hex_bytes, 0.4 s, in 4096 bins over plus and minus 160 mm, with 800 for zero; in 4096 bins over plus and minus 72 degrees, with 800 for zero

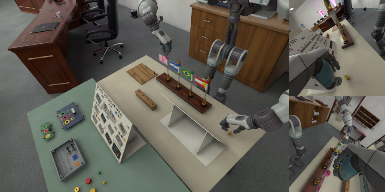R 56 691 1053, -1 100 1, 60 1 -80, 2, tips 22 49 152, 33 71 154, 9 71 154. L 389 931 524, -1 100 1, 79 1 -61, 26, tips 22 -35 153, 34 -81 155, 9 -82 154. Base. Camera 1017, -10 73 68, 99 14 0

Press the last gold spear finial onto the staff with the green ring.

800800800800800800FF980080080080080080080080080080682A8617FB7FD807C9B800800800800800800800800800800800800
